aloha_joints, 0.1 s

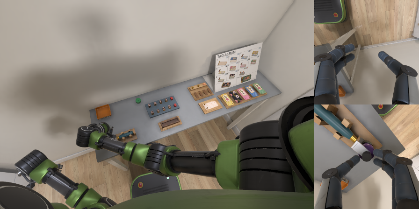R joints -59 27 64 -39 -92 -88, 417 216 98, 0 1 -100, -84 55 1, 28, tips 0 -23 145, 12 22 146, -12 22 147. L joints 46 -13 119 -23 -73 -144, 293 502 132, 0 0 -100, 15 99 0, 51, tips 0 34 145, 12 -33 146, -12 -33 146. Torso joints 782. Base. Camera 98 -12 922, 50 -12 -86, -22 -98 0
[0.807, -0.231, 2.075, -0.397, -1.266, -2.520, 0.40, 0.000, 0.034, 0.145, 0.012, -0.033, 0.146, -0.012, -0.033, 0.146, -1.038, 0.471, 1.110, -0.688, -1.599, -1.533, 0.22, 0.000, -0.023, 0.145, 0.012, 0.022, 0.146, -0.012, 0.022, 0.147, 0.782, 0.000, 0.000, 0.000]

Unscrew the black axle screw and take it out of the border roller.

[0.807, -0.232, 2.075, -0.397, -1.267, -2.520, 0.40, 0.000, 0.034, 0.145, 0.012, -0.034, 0.147, -0.012, -0.034, 0.147, -1.012, 0.639, 0.830, -0.556, -1.894, -0.958, 0.22, 0.000, -0.023, 0.145, 0.012, 0.022, 0.146, -0.012, 0.023, 0.147, 0.782, 0.000, 0.000, 0.000]
